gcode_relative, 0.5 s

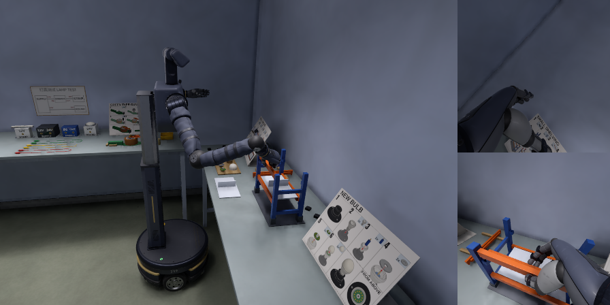R 512 -504 260, 3 50 -87, 100 -3 1, 16, tips 15 30 124, 23 62 125, 6 61 125, -10 43 56, -22 42 51. L 303 488 442, 77 -63 -5, -64 -77 -10, 96, tips 15 12 123, 21 -106 124, 4 -106 125, -13 -107 122, -28 -104 102. Base. Camera 34 -1723 855, 20 90 -38, 98 -20 3

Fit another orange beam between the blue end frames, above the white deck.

T1 G91 G1 X-0.2 Y-1.8 Z-8.5 A-1.4 B0.0 C-0.5 S1.9
